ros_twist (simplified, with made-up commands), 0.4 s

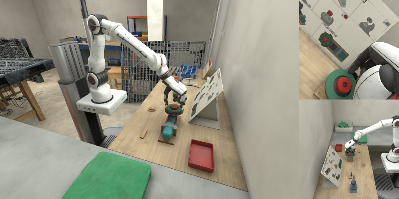R 636 -38 134, -9 -2 -100, 99 14 -9, 47, tips 22 19 176, 21 114 178, 9 62 105, -14 57 94, -31 55 84. Base. Camera 721 -778 590, -28 82 -50, 95 31 -2

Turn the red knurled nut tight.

twist: {linear: {x: 0.001, y: -0.001, z: -0.011}, angular: {x: 0.01, y: -0.02, z: 0.00}}
gripper: {position: 0.038}
thumb: {thumb_x: 0.000, thumb_y: 0.009, thumb_z: -0.017}
index: {index_x: 0.005, index_y: -0.018, index_z: -0.031}
middle: {middle_x: 0.000, middle_y: 0.000, middle_z: 0.000}
ring: {ring_x: 0.000, ring_y: 0.000, ring_z: 0.000}
little: {little_x: 0.000, little_y: 0.000, little_z: 0.000}
cmd_vel: {linear: {x: 0.000, y: 0.000}, angular: {z: 0.000}}
